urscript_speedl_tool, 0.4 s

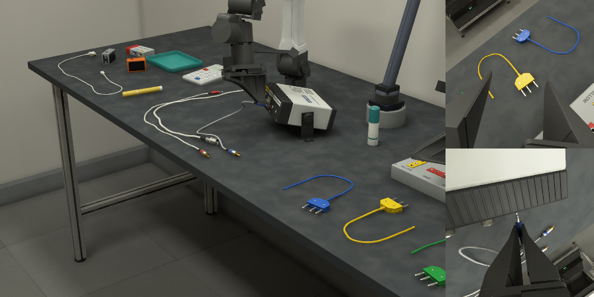R 80 650 1760, 3 94 -35, 30 -34 -89, 8. L 373 628 1364, -85 53 -7, 17 40 90, 75. Camera 1544, -1 40 91, 100 3 0

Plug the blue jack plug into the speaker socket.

speedl(in_tool([0.008, 0.001, 0.002, -0.01, 0.06, 0.00]), a=5) # right
rq_move(255) # right
speedl(in_tool([0.000, 0.000, 0.000, 0.00, 0.00, 0.00]), a=5) # left
rq_move(0) # left
